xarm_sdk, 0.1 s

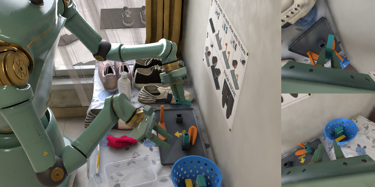R 613 -155 157, 80 -16 -57, -20 -98 0, 32. L 664 130 110, 32 -50 -80, 68 -47 57, 17. Base. Camera 587 -969 1028, -6 77 -63, 100 8 0
right.set_servo_cartesian([613.0, -155.2, 157.4, -179.8, -55.2, -11.7])
right.set_gripper_position(250)
left.set_servo_cartesian([663.5, 130.5, 109.9, 144.7, 10.9, 47.5])
left.set_gripper_position(133)
base.move(0.0, 0.0, 0.0)

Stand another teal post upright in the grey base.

right.set_servo_cartesian([613.1, -155.1, 157.3, -179.8, -55.2, -11.7])
left.set_servo_cartesian([664.8, 126.8, 116.4, 143.5, 23.7, 53.7])
left.set_gripper_position(0)
base.move(0.0, 0.3, 0.0)
